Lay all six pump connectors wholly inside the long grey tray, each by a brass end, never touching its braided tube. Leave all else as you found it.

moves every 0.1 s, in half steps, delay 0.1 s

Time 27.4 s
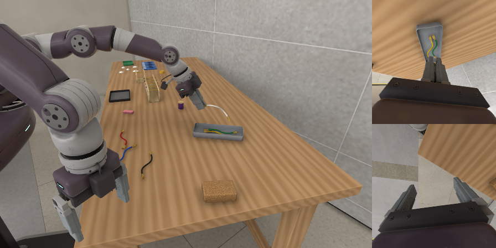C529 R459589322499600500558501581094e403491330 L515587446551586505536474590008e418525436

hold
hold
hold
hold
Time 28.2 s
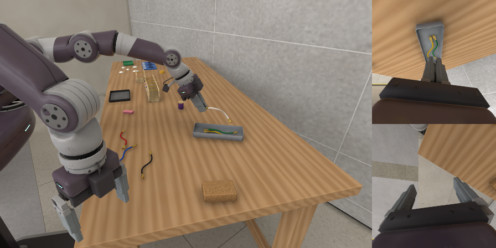C529 R459589322499600500558501581094e403491330 L518590446551586505536473589008e420531436

L523552493503504490500
L509554496501506494500
L487556502501504503500
L474552505501502510500
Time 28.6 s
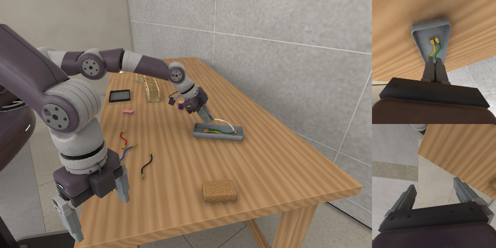C529 R459589322499600500558501581094e403490330 L523602444555583505538470587008e423544436

L477538503500500507500
L486526501
L493512500500500500500
L496506500499500502507
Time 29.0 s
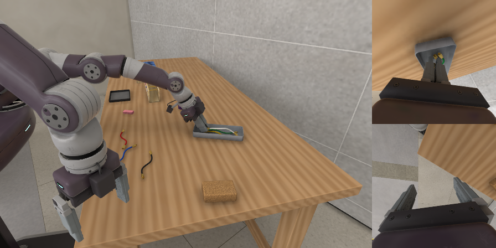C529 R459589322499600500558501581094e403490330 L519612445551586505540472587008e423546436

hold
hold
L497498501
L497496501
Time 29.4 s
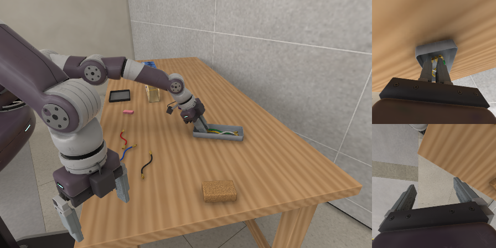C529 R459589322499600500558501581094e403491330 L519613445550586504540472587015e423548436

L497480501502502501500
L492462498503504502508
L475448488506514510500
L456442476508522518511
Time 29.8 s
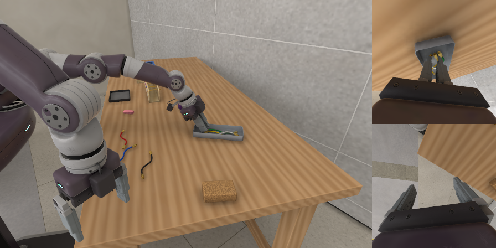C529 R459589322499600500558501581094e403491330 L519609445549587505542472586023e423545436

L437460465508526521500
L424484460507528523511
L419498457506528522500
L418502454506528522505
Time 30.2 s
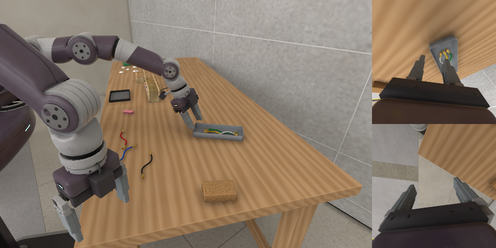C529 R459589322499600500558501581094e403491330 L507601438537593502561474575045e419528433

L417504456505528524500
L420504455505528524500
L420506455505528524500
L419508457503530523500
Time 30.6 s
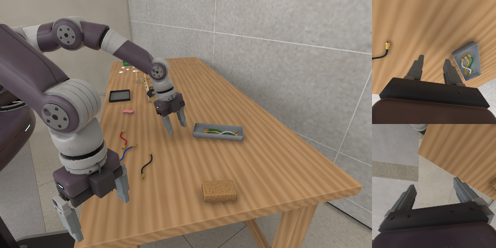C529 R459589322499600500558501581094e403491330 L490602428522597500579482559050e414517428

L420512458503530523500
L424516460503528523500
L436516467502522517500
L451514476499516513500
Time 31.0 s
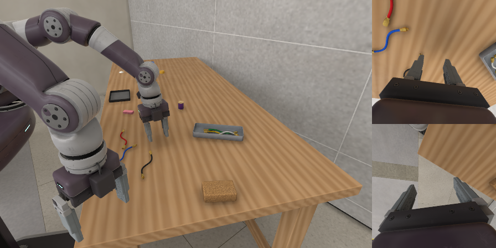C529 R459589322499600500558501581094e404491330 L473605418507600500592494539050e410512423

L471508486499510509500
hold
hold
hold
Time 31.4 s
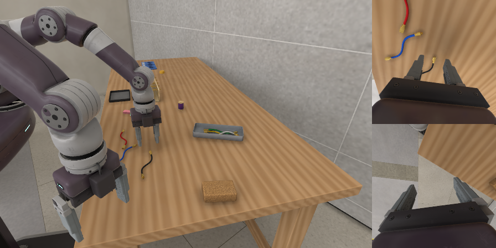C529 R459589322499600500558501581094e404491330 L466607415500600500595500532050e409511421

L500514500500502500474
L502530501
L502536501500502500500
L502534501
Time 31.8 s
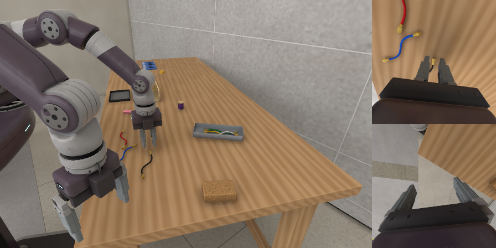C529 R459589322499600500558501581094e403491330 L467611414500600500595500531024e410514421

L499526502
L497516501
hold
L497500501
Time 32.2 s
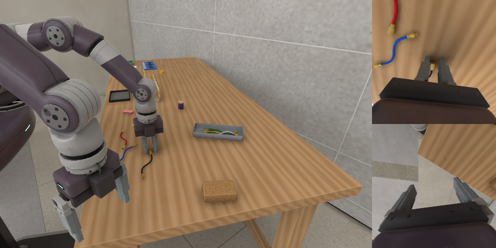C529 R459589322499600500558501581094e403491330 L467617415500600500595500530024e412518421

hold
L499498502500502500483
hold
hold
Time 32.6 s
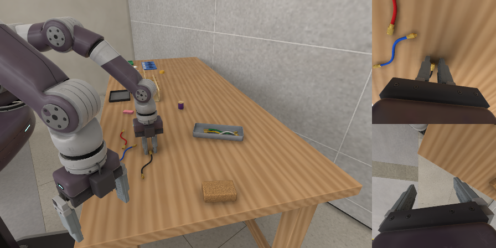C529 R459589322499600500558501581094e403491330 L467617415500600500596500529009e412518421

L497498501
L498490499
L499472497500500500497
L500446493499498497500
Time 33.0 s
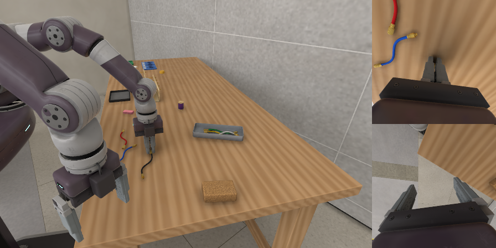C529 R459589322499600500558501581094e403491330 L467616414500600500596500529008e412518421

L502420489499494497500
L503410490499486497500
L503422490498476492500
L507434492497470489500
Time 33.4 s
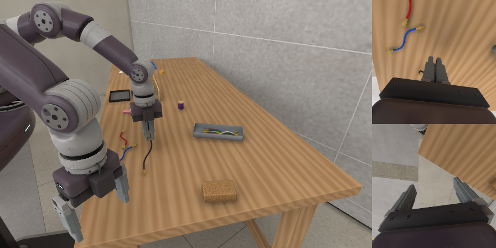C529 R459589322499600500558501581094e404491330 L468599412503600499593497537008e408509421

L509438496496468491500
L516444505496466491500
L525452517495466488500
L535464527495466488500
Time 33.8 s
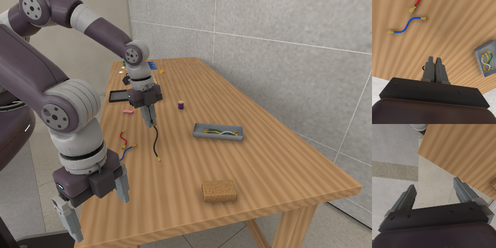C529 R459589322499600500558501581094e404491330 L472586412512599499580491559008e403501421

L540480535494466490500
L544494540494468490500
L544502540495468488500
L543504541494466487500
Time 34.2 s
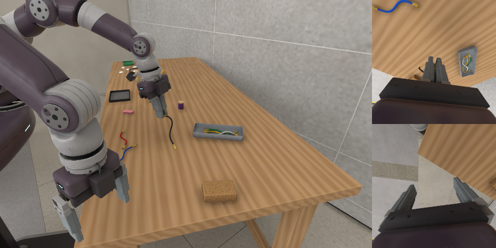C529 R459589322499600500558501581094e404491330 L481583420520598499561489578008e404502425

L543504541494468487500
L545504542494468487500
L545506542494468487500
L542506543492468486500
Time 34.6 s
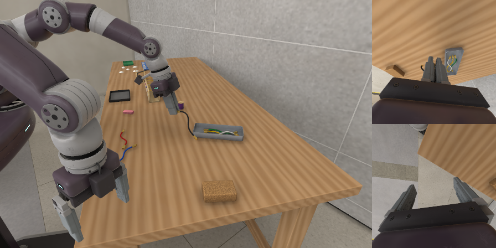C529 R459589322499600500558501581094e403491330 L491584429529596500538489592008e408507429

L543504541492468486500
L543504541492466486500
L545506542492468486500
L545504542492468486500
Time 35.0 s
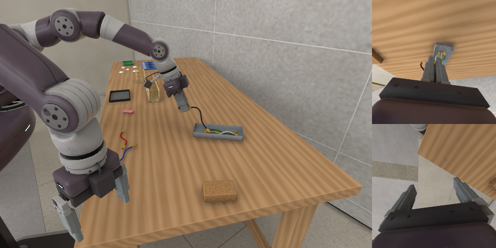C529 R459589322499600500558501581094e403491330 L501586438538593502513492599008e412513433

L545504542490468485500
L540504539492472486500
L534504534493478489500
L524502523496486491500
